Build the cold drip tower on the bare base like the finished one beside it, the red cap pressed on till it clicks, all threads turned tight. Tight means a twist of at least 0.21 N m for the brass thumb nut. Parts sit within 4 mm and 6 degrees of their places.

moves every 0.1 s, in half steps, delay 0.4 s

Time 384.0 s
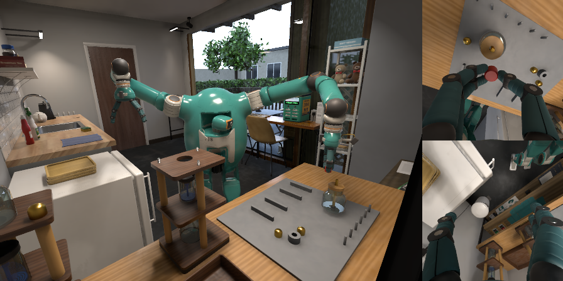C516 R401539489500600499600500504126t500425646i512574647m488574647e373496558 L613588440500600500451500413014t500516645i512484646m488484646e629507509

L515504491
L530508483
L533514480e493506486
L530520483
L518522489499500497500
L508520497
L503514499
hold
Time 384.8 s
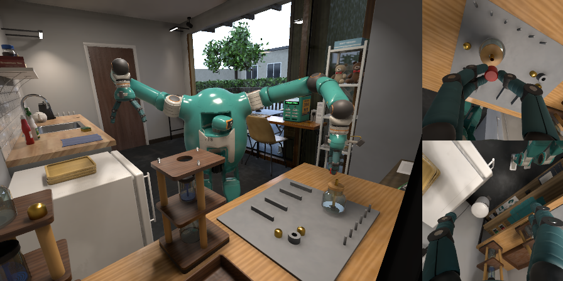C516 R401539489500600499600500504126t500425646i512574647m488574647e373496558 L618590437500600500451500413014t500516645i512484646m488484646e628508507

L500500500
hold
L500502500
L500508500
L500514500
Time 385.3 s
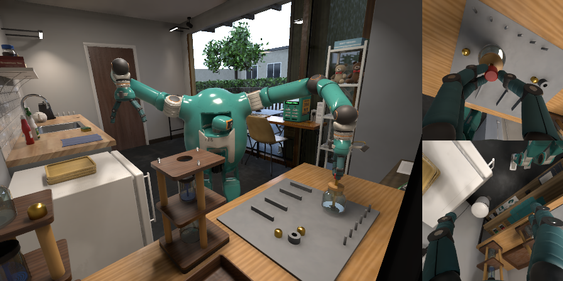C516 R401539489500600499600500504126t500425646i512574647m488574647e373496558 L621594436501600500451501413014t500516645i512484646m488484646e628510506

L500514500
L500514500
hold
hold
hold
hold
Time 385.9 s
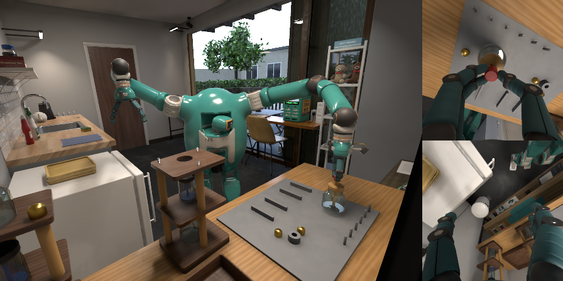C516 R401539489500600499600500504126t500425646i512574647m488574647e373496558 L621596436501600500451501413014t500516645i512484646m488484646e628511505

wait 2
Lt500495498i500505498m500504498
Lt500499500i500501500m500501500
Lt500502500i500498500m500499500
Lt500503500i500497500m500497500
Lt500503500i500496500m500496500
Lt500505500i500495500m500495500
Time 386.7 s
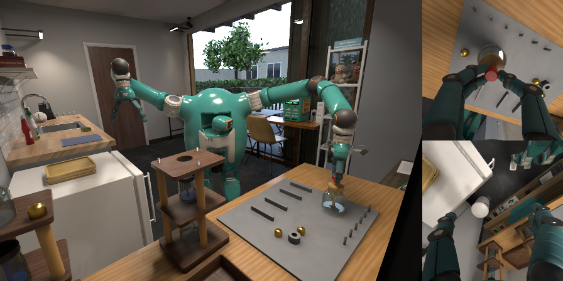C516 R401539489500600499600500504126t500425646i512574647m488574647e373496558 L621597436501600500451501413015t500516645i512484646m488484646e628512505

hold
Li500498500m500498500
hold
hold
L500492500
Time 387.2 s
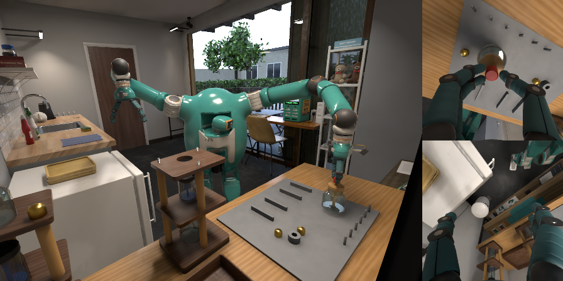C516 R401539489500600499600500504126t500425646i512574647m488574647e373496558 L621597436501600500451501413025t500522646i512479647m488479647e628512505

L500478500
L500468500
L500470500
L499480502
L500492500
hold
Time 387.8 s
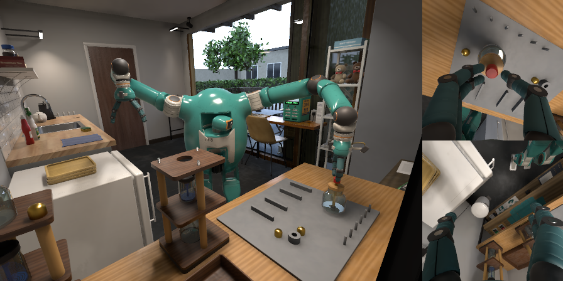C516 R401539489500600499600500504126t500425646i512574647m488574647e373496558 L621594436501600500451500413028t500523646i512478647m488478647e628511505

hold
hold
Lt500494500i500505500m500505500
hold
Lt500494500i500505500m500505500
Lt500494500i500505500m500505500
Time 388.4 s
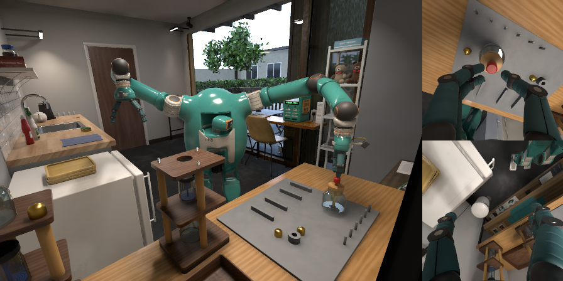C516 R401539489500600499600500504126t500425646i512574647m488574647e373496558 L621591436501600500451500413028t500523646i512478647m488478647e628509506

Lt500494500i500505500m500505500
Lt500494500i500505500m500505500
Lt500494500i500505500m500505500
Lt500494500i500505500m500505500
Lt500494500i500506500m500505500
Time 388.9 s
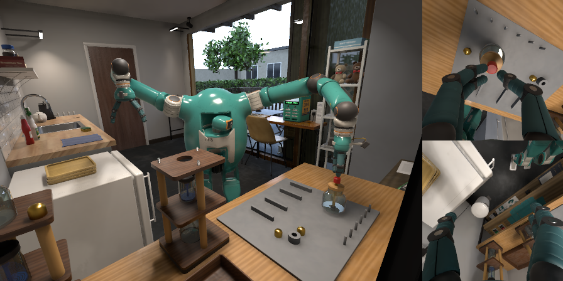C516 R401539489500600499600500504126t500425646i512574647m488574647e373496558 L621591436501600500451501413014t500515646i512484647m488484647e628509506

Li500506500m500505500
L500504500i500505500m500505500
L501512503t500496498i500503499m500503499
L503518503t500495497i500504498m500504498
L502518501t500494497i500504498m500504498
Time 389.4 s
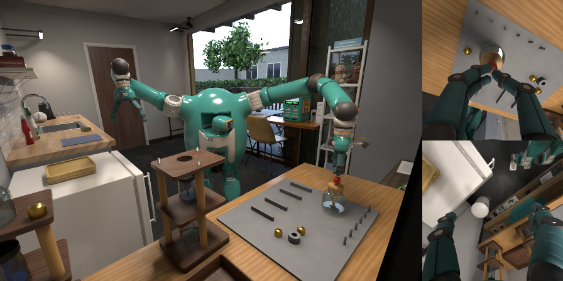C516 R401539489500600499600500504126t500425646i512574647m488574647e373496558 L621591436501600500451501413000t500506646i512492647m488491647e628509506

L500518500t500498499i500502499m500502499
L500516500t500498499
L501524503t500495498i500504499m500504499
L502530501502500501500t500493497i500506498m500505498
L503532503
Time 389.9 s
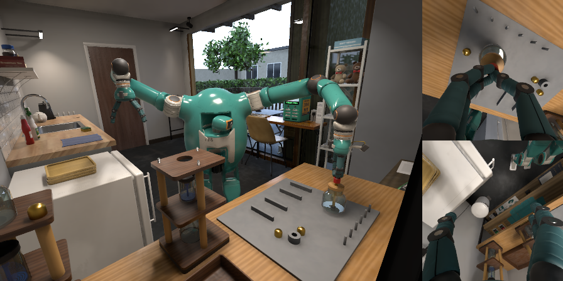C516 R401539489500600499600500504126t500425646i512574647m488574647e373496558 L621594436501600500451500413000t500504645i512495646m488495646e628510506

hold
hold
Li500504499
hold
L505518504t500496498i500502499m500502499
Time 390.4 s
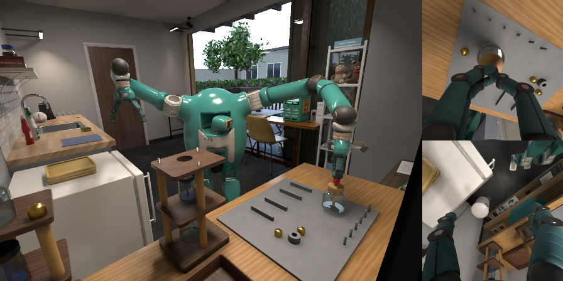C516 R401539490500600499600500504126t500425646i512574647m488574647e373496558 L620595435500600499451499413000t500502644i512497645m488496645e628511506

L503494503t500506501i500494501m500494501
L502484501t500516502i500486502m500485502
L501484498t500519502i500486501m500485501
Lt500515501i500486501m500487501
hold
hold
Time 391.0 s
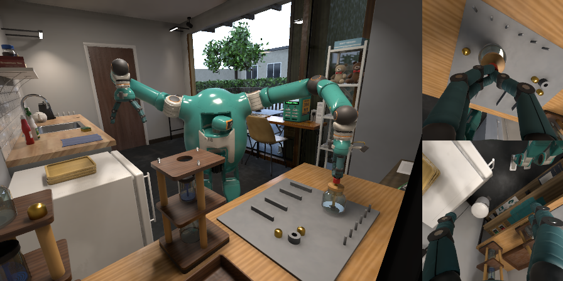C516 R402539489500600500600500504126t500425646i512574647m488574647e373496558 L621594436501600500451501413000t500505644i512494645m488494645e628511506

hold
hold
L500502500
hold
hold
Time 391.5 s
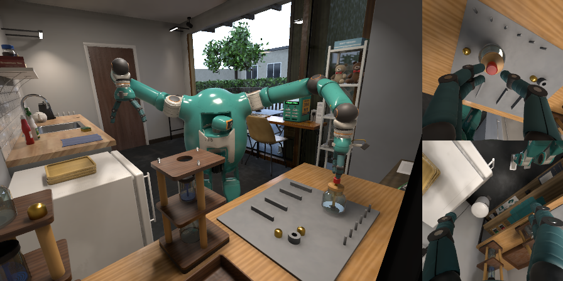C516 R401539489500600499600500504126t500425646i512574647m488574647e373496558 L621592436501600500451500413027t500523645i512478647m488479647e628510506

Lt500504500i500497500m500496500
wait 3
L500504500
L500514500
L500524500e494502493
L500526500
L498522499
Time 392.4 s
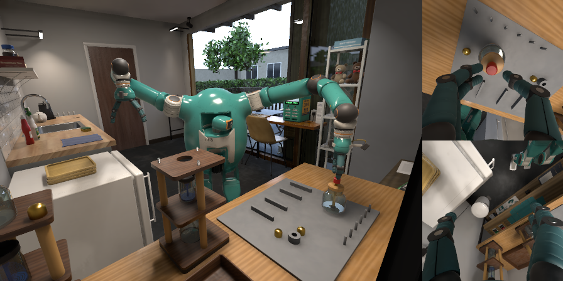C516 R401539489500600499600500504126t500425646i512574647m488574647e373496558 L621592436501600500451500413034t500527645i512475647m488475647e628510506

L500518500
hold
L500500500
hold
hold
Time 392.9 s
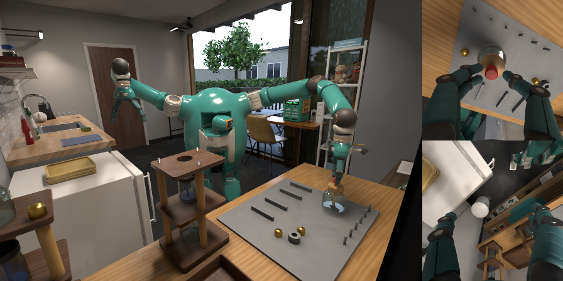C516 R401539489500600499600500504126t500425646i512574647m488574647e373496558 L621598436501600500451500413035t500527645i512475647m488474647e627512505

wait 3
L500498500
hold
L500500500
hold
Lt500495500i500506500m500505500
hold
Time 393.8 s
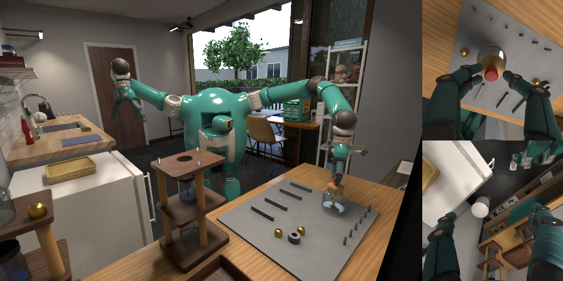C516 R401539489500600499600500504126t500425646i512574647m488574647e373496558 L621598436501600500451500413035t500527645i512475647m488474647e627512505

Lt500495500i500506500m500505500
Lt500495500i500506500m500505500
Lt500495500i500506500m500505500
Lt500495500i500506500m500505500
Lt500495500i500506500m500505500
Lt500499499i500502499m500501499
Lt500494497i500505497m500504498
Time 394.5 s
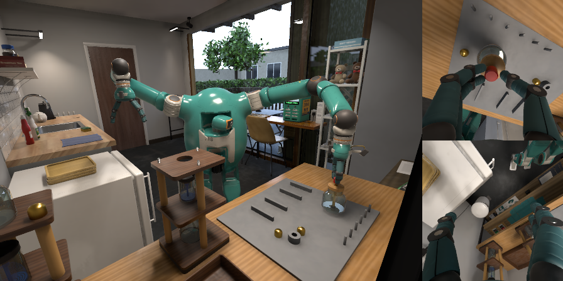C516 R401539489500600499600500504126t500425646i512574647m488574647e373496558 L621598436501600500451500413023t500521645i512482647m488480647e627512505

Lt500489495i500508496m500508497
Lt500486495i500510496m500510497
hold
L500496500
L500492500t500489495m500510496
L500490500
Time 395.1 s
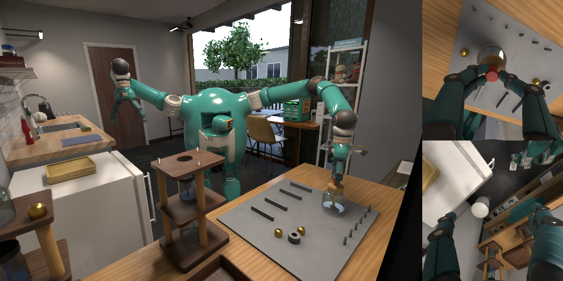C516 R401539489500600499600500504126t500425646i512574647m488574647e373496558 L621598436501600500451501413015t500517645i512486646m488484646e627512505

L500490500
L500492500
hold
hold
hold
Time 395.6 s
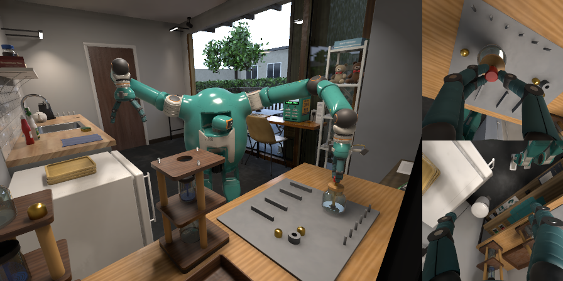C516 R401539489500600499600500504126t500425646i512574647m488574647e373496558 L621597436501600500451500413014t500517645i512486646m488484646e627511505

hold
hold
L500508500
L500514500
L500512500
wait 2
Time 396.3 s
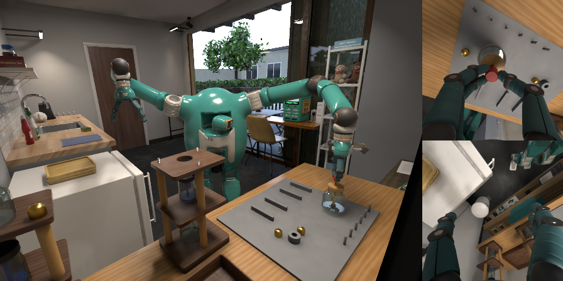C516 R401539489500600499600500504126t500425646i512574647m488574647e373496558 L621596436501600500451500413014t500517645i512486646m488484646e627511505

hold
Lt500494498i500505498m500505498
Lt500501500i500501500m500501500
Lt500501500i500498500m500499500
Lt500502500i500497500m500497500
Lt500503500i500496500m500496500
Lt500506500i500491500m500493500
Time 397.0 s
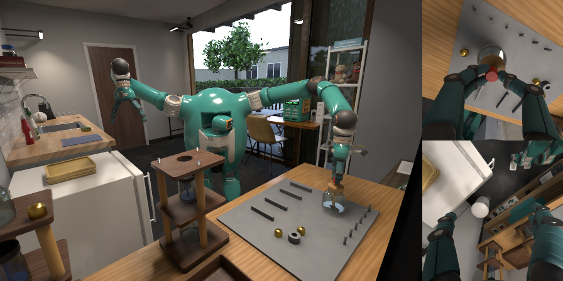C516 R401539489500600499600500504126t500425646i512574647m488574647e373496558 L621598436501600500451500413014t500517645i512486646m488484646e627512505

Lm500495500
hold
Li500498500
hold
L500490500
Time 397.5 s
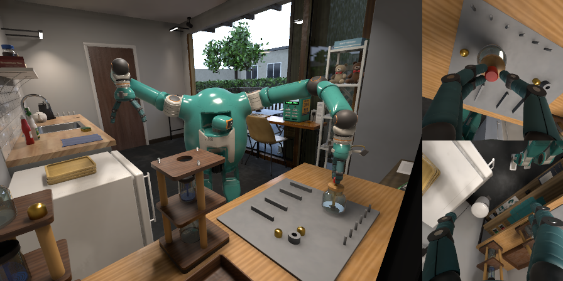C516 R401539489500600499600500504126t500425646i512574647m488574647e373496558 L621598436501600500451500413024t500522645i512482647m488480646e627512505

L500474500
L499458502500488500500
L499450502500468500500
L500452500500450500500
L500458500500438500500
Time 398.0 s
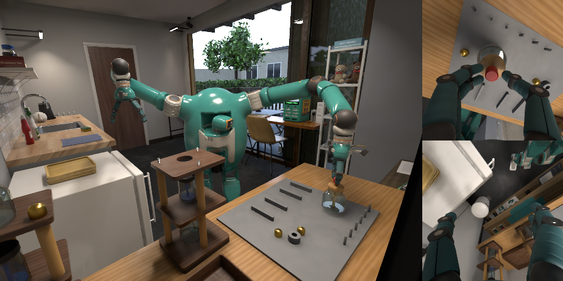C516 R401539489500600499600500504126t500425646i512574647m488574647e373496558 L621597436501600500451500413031t500525645i512476647m488476646e627512505

L500468500500442500500
L500478500500458500500
L500488500500474500500
L500494500
hold
